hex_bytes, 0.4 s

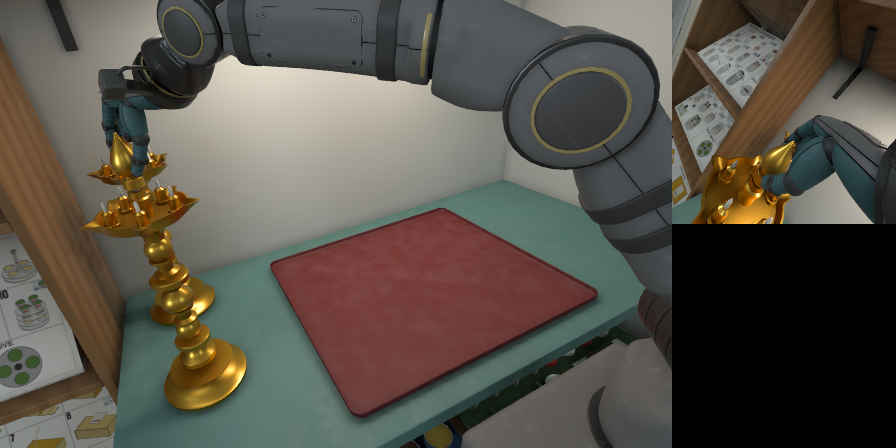R -278 116 446, -40 91 5, -72 -35 60, 25, tips 12 12 105, 13 62 105, 6 37 59. Base. Camera 1378, -5 47 88, 100 10 0

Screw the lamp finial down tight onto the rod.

800800800800800800D227428737FF8BB796802800800800800800800
